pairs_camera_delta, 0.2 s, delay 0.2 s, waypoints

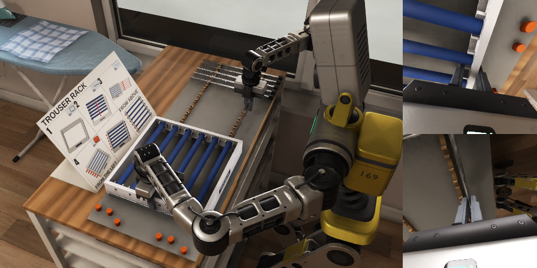R 182 -104 1538, 2 71 70, 92 27 -30, 7. L -143 209 1241, 1 71 70, -40 65 -65, 24. Base. Camera 1063, -2 -71 -70

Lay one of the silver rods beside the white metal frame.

R: position x=-4 y=+6 z=-6 rotation rx=-0.1 ry=+0.0 rz=+0.3 grip=-7 | L: position x=+1 y=-1 z=+1 rotation rx=+0.0 ry=+0.5 rz=+0.6 grip=-23 | base forward=-1 left=+0 turn_left=+0.0
